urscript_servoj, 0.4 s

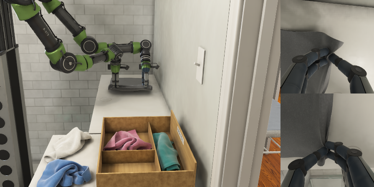R joints -45 24 72 32 -66 129, 464 238 70, 0 6 -100, 0 -100 -6, 0, tips 0 -8 145, 12 5 147, -12 4 146. L joints 8 31 61 40 -97 85, 649 231 70, 0 0 -100, 0 -100 0, 0, tips 0 10 146, 12 -5 147, -12 -5 147. Torso joints 695. Base. Camera 494 -1484 602, 7 94 -32, 100 -7 1
servoj([-0.7783, 0.4246, 1.2565, 0.5586, -1.1580, 2.2554]) # right
rq_move(255) # right
set_thumb([0.000, -0.008, 0.145]) # right
set_index([0.012, 0.005, 0.147]) # right
set_middle([-0.012, 0.004, 0.146]) # right
servoj([0.1416, 0.5476, 1.0733, 0.6995, -1.6978, 1.4876]) # left
rq_move(255) # left
set_thumb([0.000, 0.010, 0.146]) # left
set_index([0.012, -0.005, 0.147]) # left
set_middle([-0.012, -0.005, 0.147]) # left
set_torso([0.695])
set_base([0.000, 0.000, 0.0000])

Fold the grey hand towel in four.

servoj([-0.7404, 0.3699, 1.3760, 0.5634, -1.2330, 2.2581]) # right
set_thumb([0.000, 0.023, 0.125]) # right
set_index([0.012, -0.021, 0.131]) # right
set_middle([-0.012, -0.020, 0.132]) # right
servoj([0.0938, 0.5354, 1.1313, 0.7048, -1.7012, 1.5539]) # left
set_thumb([0.000, -0.024, 0.124]) # left
set_index([0.012, 0.021, 0.132]) # left
set_middle([-0.012, 0.021, 0.131]) # left
set_base([0.000, 0.000, 0.0002])
